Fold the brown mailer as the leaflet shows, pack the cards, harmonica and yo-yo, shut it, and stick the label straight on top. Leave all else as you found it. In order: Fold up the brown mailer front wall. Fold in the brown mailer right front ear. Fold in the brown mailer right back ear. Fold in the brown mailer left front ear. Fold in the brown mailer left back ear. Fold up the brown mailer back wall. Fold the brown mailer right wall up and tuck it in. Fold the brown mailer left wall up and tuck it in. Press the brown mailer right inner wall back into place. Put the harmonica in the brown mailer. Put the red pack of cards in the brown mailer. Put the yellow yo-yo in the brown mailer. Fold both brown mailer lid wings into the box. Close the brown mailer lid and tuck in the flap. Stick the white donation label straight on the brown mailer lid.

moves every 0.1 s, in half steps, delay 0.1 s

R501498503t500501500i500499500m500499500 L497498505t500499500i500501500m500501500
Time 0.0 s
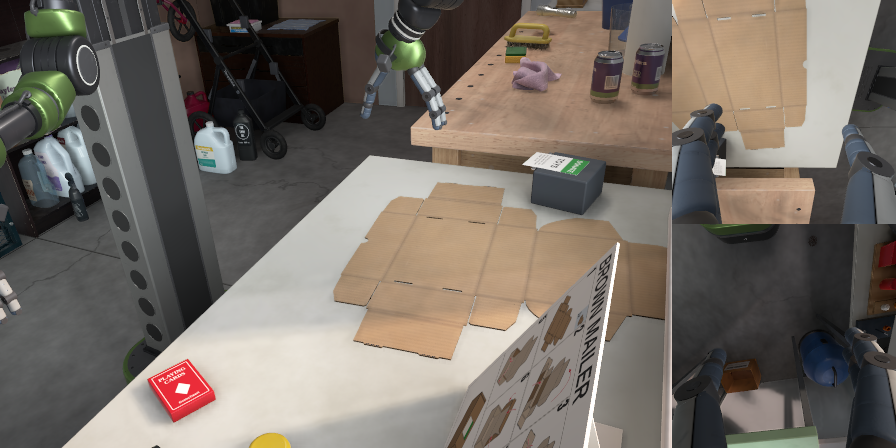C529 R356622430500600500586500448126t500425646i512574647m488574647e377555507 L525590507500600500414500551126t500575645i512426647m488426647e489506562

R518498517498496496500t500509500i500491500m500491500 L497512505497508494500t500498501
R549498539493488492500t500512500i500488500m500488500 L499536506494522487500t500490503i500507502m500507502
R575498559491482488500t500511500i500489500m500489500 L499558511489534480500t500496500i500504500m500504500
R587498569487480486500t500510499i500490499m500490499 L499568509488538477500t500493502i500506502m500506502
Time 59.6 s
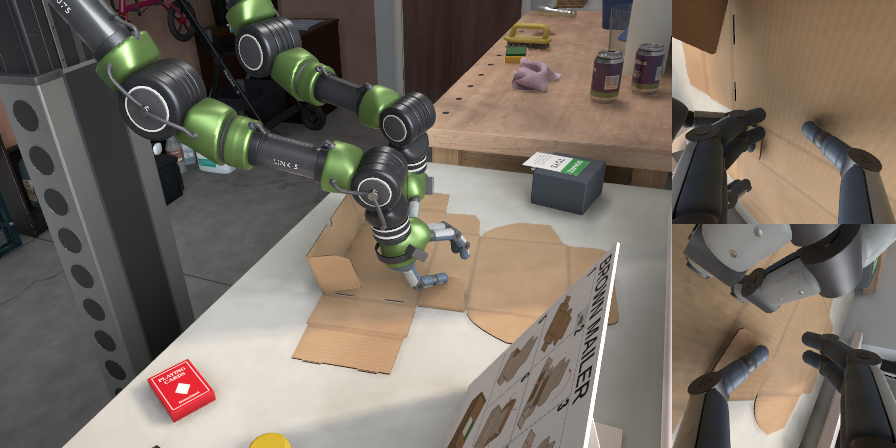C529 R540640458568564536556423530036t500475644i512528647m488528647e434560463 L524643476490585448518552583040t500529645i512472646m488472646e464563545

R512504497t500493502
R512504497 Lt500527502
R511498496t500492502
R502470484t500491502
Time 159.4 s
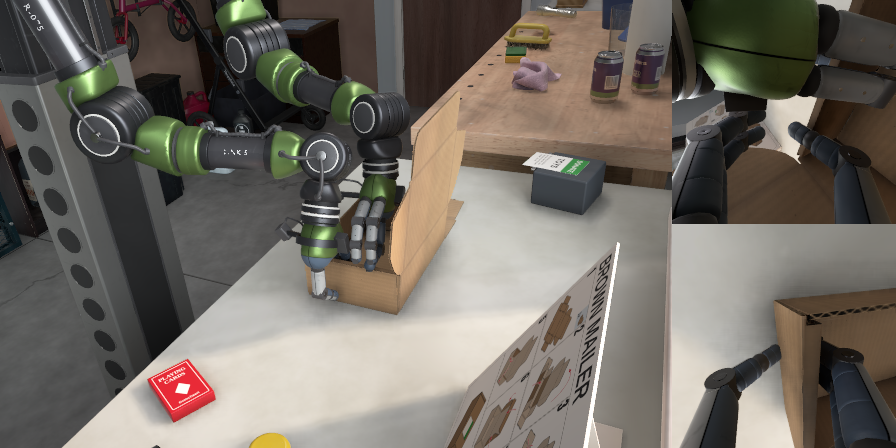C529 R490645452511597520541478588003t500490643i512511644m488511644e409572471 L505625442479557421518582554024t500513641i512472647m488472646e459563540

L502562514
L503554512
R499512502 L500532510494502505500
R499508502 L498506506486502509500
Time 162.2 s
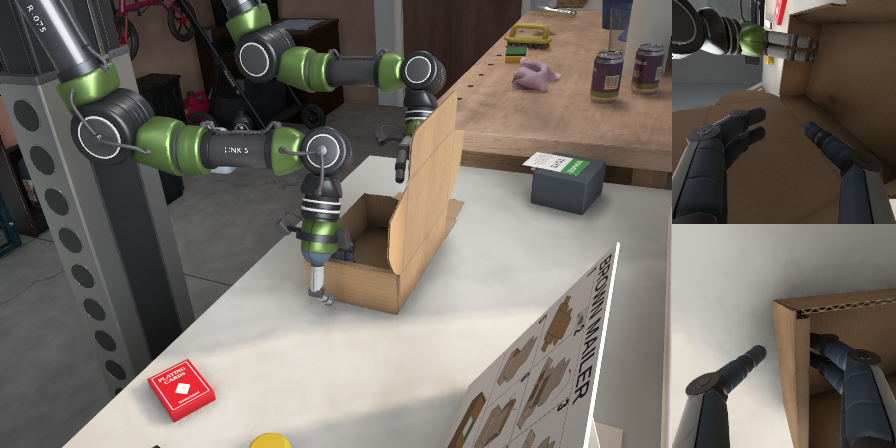C529 R490643452510597521542477588038t500472645i512527646m488527646e408573471 L526615485474538411512592536040t500529645i512472647m488472646e459570563

Ri500501500
hold
hold
R499482502 L504508528501502498500t500496500i500505500m500504500
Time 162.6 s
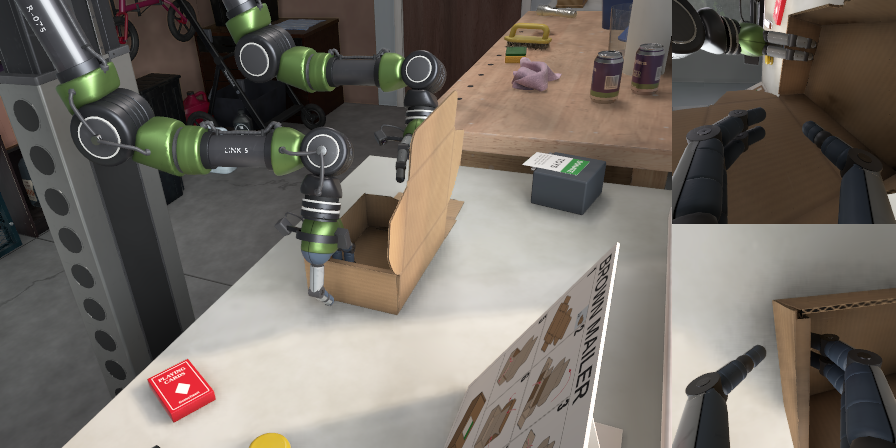C529 R490643452510597521542477588039t500471645i512528646m488528646e408573471 L526615485475539411512592537040t500529645i512472647m488472646e459570563

R499462502 L509516554t500488500i500512500m500512500
R499432502 L513524575502504497500t500488500i500513500
R497412500 L514526581505504496500t500488500i500512500m500512500
R497396500 L514528581506506495500t500494498i500506498m500505499
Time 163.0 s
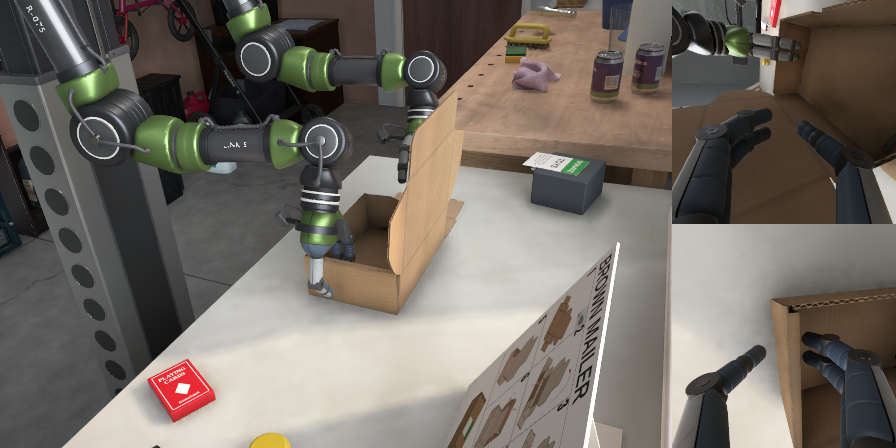C529 R490636452510597520542477588039t500471645i512528646m488528646e407573471 L527618494474540412513592538019t500519645i512483647m488482647e459570566

R501398506503500500500 L512532580509506494500t500498500i500504500m500502500
R523436535510506493500 L510538573511506496500t500495499i500505499m500504499
R549484567520512487500 L508546569511506496500t500487495i500510496m500510496
R564530588525516484500 L507556560510506497500t500499500i500502500m500502500
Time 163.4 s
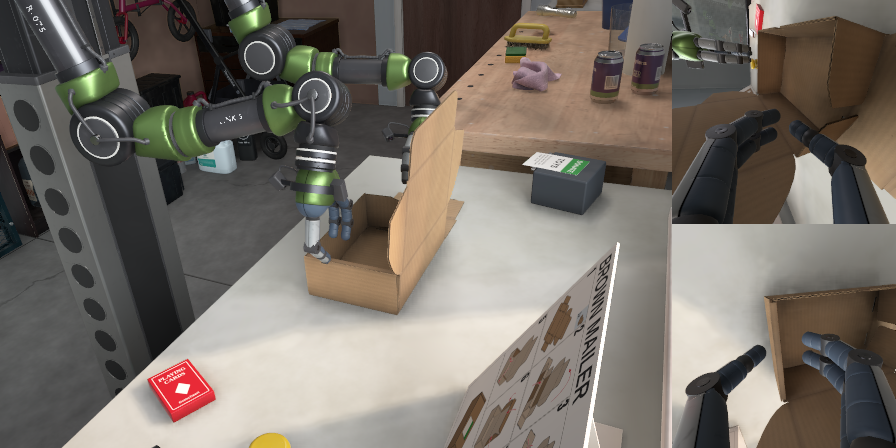C529 R493621456512596523542474587039t500471645i512528646m488528646e409572471 L530624508472545415517589542007t500512644i512489646m488487646e460570569

R567556593529516482500 L506566552508506499500t500504502i500497501
R561578589533516483500 L505572546507506500500
R553590575535516484500 L504568541m500498501
R535588549527512488500 L501548528
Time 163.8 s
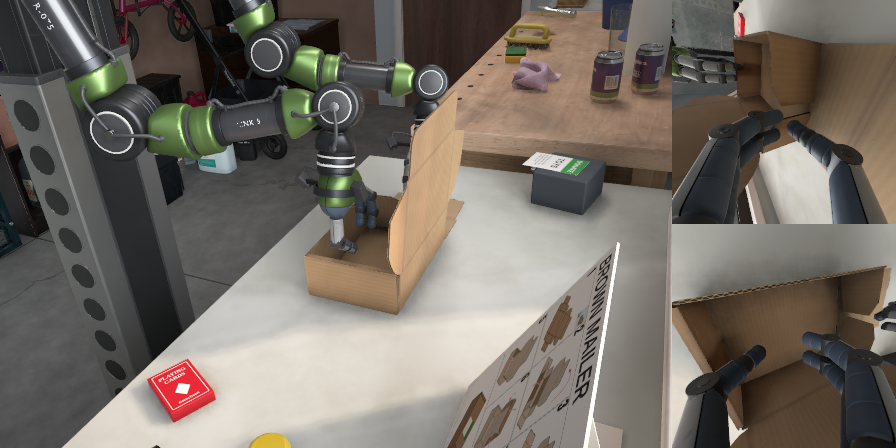C529 R503629470523591535546458578039t500471645i512528646m488528646e412571472 L531634516469548418519588545006t500512645i512490646m488489646e463569570

R515576524 L497526510
R502558507 L486510482
R497542500 L474506455
R497526500 L465504436
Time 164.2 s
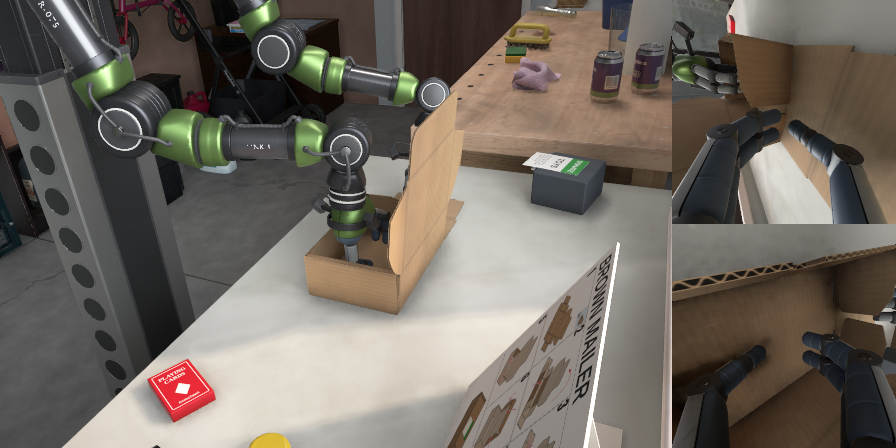C529 R508642476529585544548447570039t500471645i512528646m488528646e415570472 L531641519469549419519587545008t500513645i512489646m488488646e465568570

Rt500496501 L466502429
Rt500493503 L469502434
Rt500491503 L474500445
Rt500489504 L482500464
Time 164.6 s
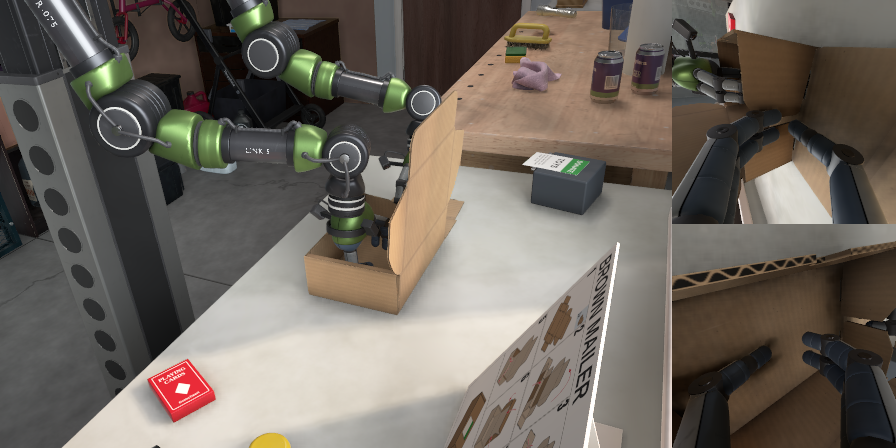C529 R508644475530585543548447570032t500478643i512528646m488528646e416570472 L525641506469550419519587546008t500513645i512489646m488488646e461569566

Rt500487504 L492498487
Rt500485505 L512498521
Rt500484505 L526494555
Rt500483504 L538482579
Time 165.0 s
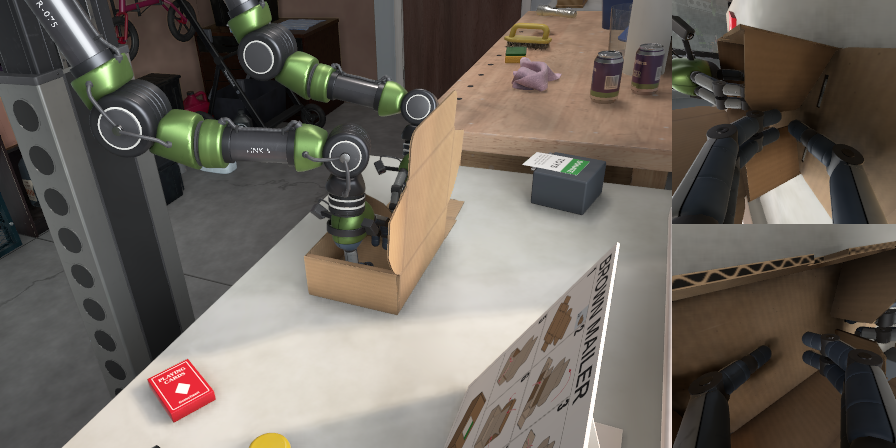C529 R508644475529585543548448570033t500477643i512528646m488528646e416570472 L523641504469550419519587546008t500513645i512489646m488488646e460569566

Rt500482504 L542474587502498501500t500504500i500495500m500495500
Rt500482504 L538476579504488501500t500513500i500487500m500487500
Rt500481504 L529484565507476500500t500515500i500484500m500485500
Rt500480504 L521492556510466500500
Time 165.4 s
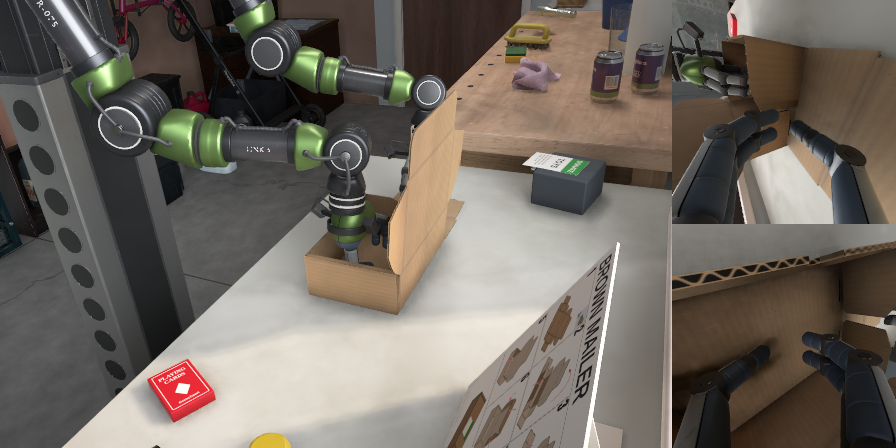C529 R508644476529585543548448570035t500476644i512528646m488528646e416570472 L531637519472550418517586547023t500521646i512481646m488481646e462569571

Rt500479504 L519494552510462500500
Rt500478503 L520496550510462500500
Rt500478503 L520496550510462500500
Rt500477503 L520496550510462500500
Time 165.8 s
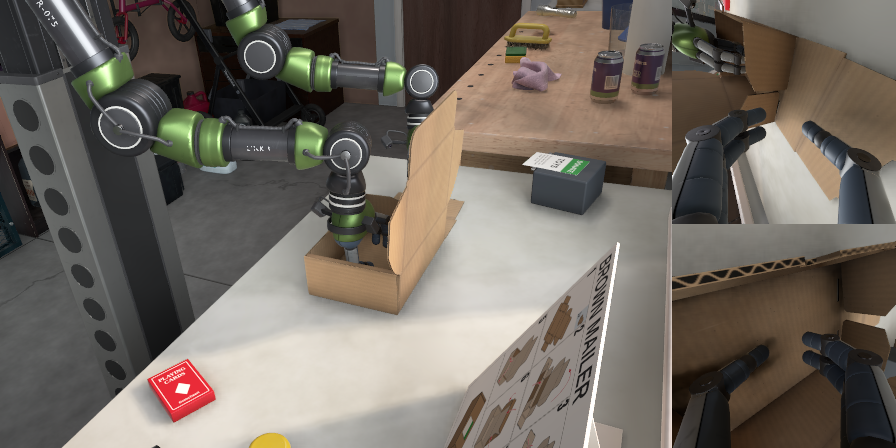C529 R508643476529585543548448570036t500475645i512528646m488528646e416570472 L535637528490555417506583555040t500529646i512472646m488473646e455572574

Rt500476503 L521496548510460500500
L521496548510460500500
Rt500475503 L521496548508460499500
L519496547508462499500
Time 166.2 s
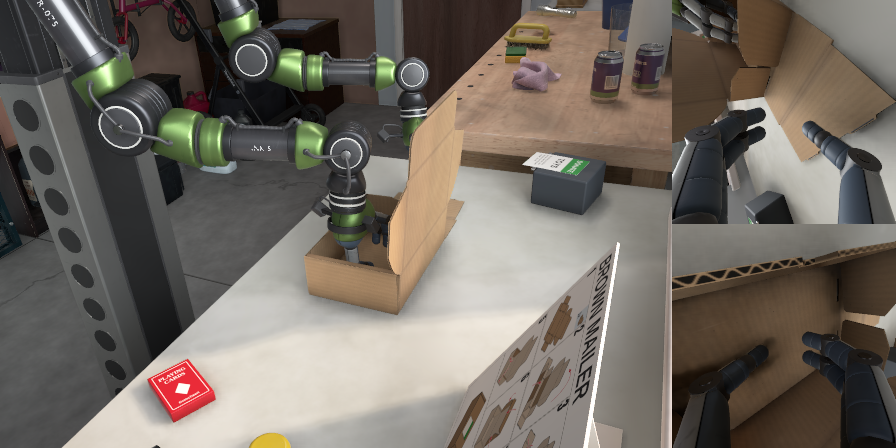C529 R508643476529585543548448570037t500474645i512528646m488528646e416570472 L539636537509560421492580560040t500529646i512472646m488472646e450573575

Rt500474502 L519500544508464499500
Rt500474502 L513512530507474500500
Rt500474502 L506526512
Rt500473502 L503524500
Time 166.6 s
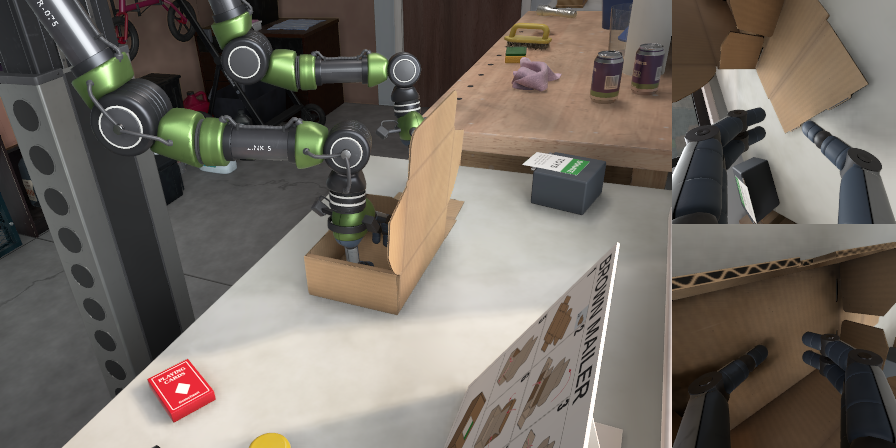C529 R508643476530585543548448570038t500473645i512528646m488528646e416570472 L542636544523563426482578560040t500529646i512472646m488472646e447574576

hold
hold
Rt500473501
Rt500472501
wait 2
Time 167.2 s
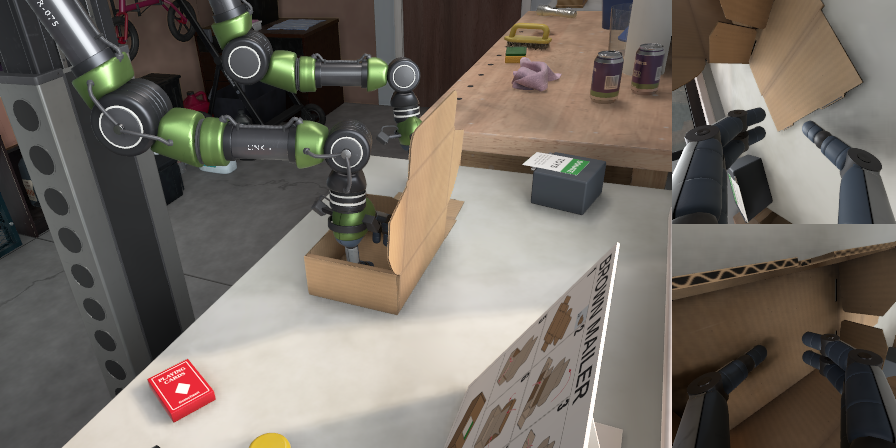C529 R508643476530585543548448570039t500472645i512528646m488528646e416570472 L542639544524564427481577561040t500529646i512472646m488472646e447574576

Rt500472501
L502502494
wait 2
Rt500472502
hold
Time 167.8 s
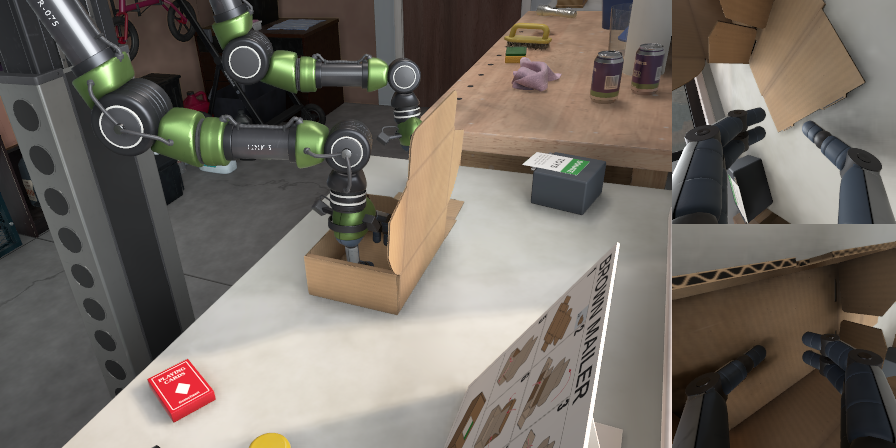C529 R508643476530585543548448570039t500472645i512528646m488528646e416570472 L542639544524564427481577561040t500529646i512472646m488472646e448574576

Rt500473502
hold
L501504496
L499516494
L498526489
L493522480
L491510476
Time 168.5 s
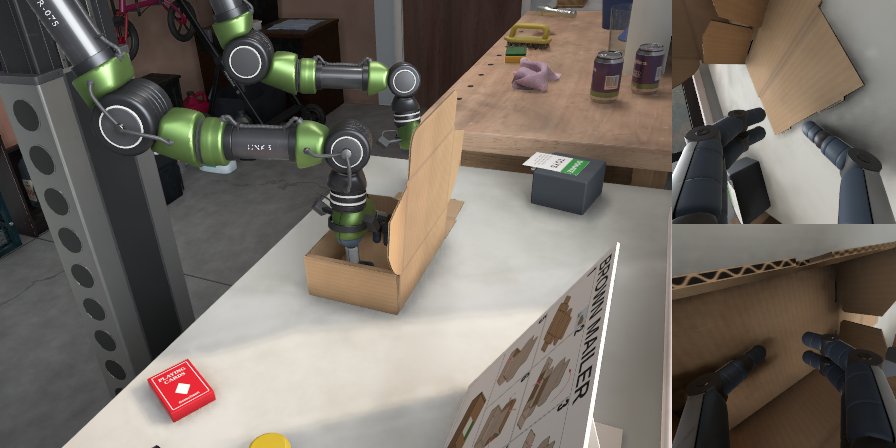C529 R508643476530585543548448570039t500471645i512528646m488528646e416570472 L542642542524563427481577560039t500528645i512472646m488472646e448574575

L490492480
L494484491
L500490503
L503502512
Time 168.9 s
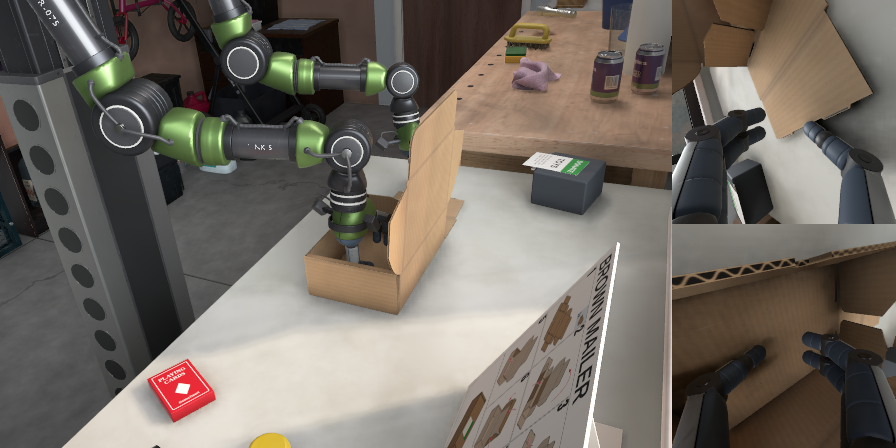C529 R508643476529585543548448571039t500471645i512528646m488528646e416570472 L541641541525564427481577561041t500530646i512472646m488472646e447574575

L504512511
L503516502
L497512488
L490502480
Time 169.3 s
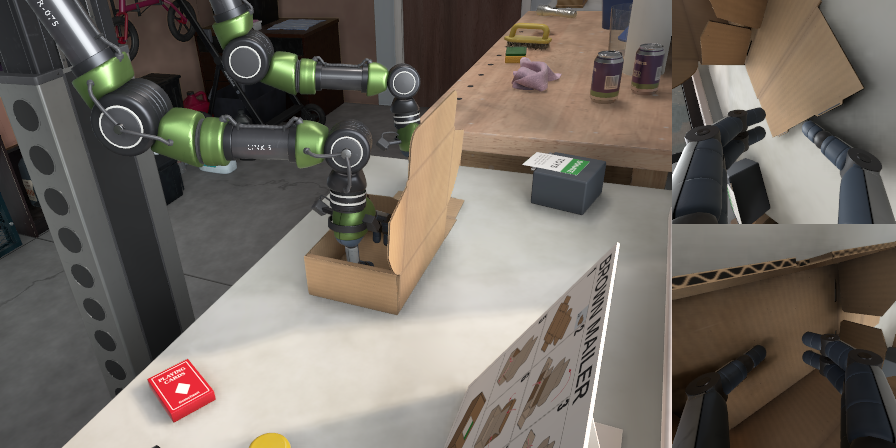C529 R508643476530585543548448570039t500471645i512528646m488528646e416570472 L542642542524563427481577561038t500527645i512472646m488472646e448574575

L492486481
L494470485
L492454484
Rt500474502 L488442479
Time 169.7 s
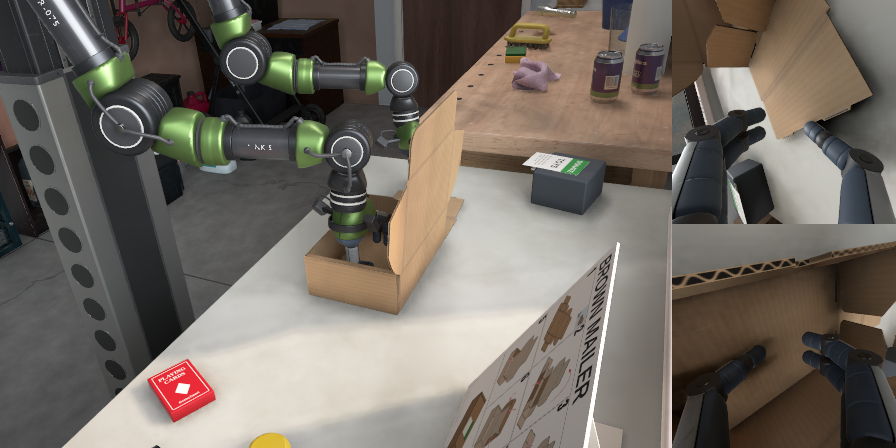C529 R508643476529585543548448571039t500471645i512528646m488528646e416570472 L541639540525564427481577561042t500531646i512472646m488472646e447574575

L483434470
L479428462496502502500t500499500i500498500m500497500
L475424456490512500500
L475420451481520498500t500503500i500496500m500495500
